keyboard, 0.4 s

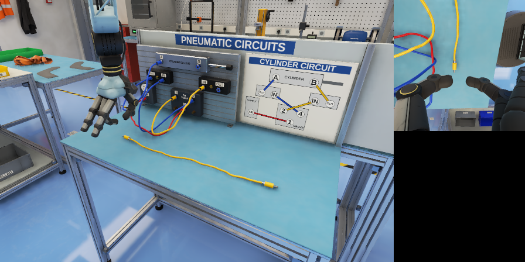R -285 380 781, -1 100 1, -58 0 -82, 26, tips 0 -26 158, 30 125 157, 0 24 160, -30 124 157. Base. Camera 1268, 0 48 88, 100 1 0

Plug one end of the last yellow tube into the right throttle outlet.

> d8 f65 w4 i1 q3 j1 x1
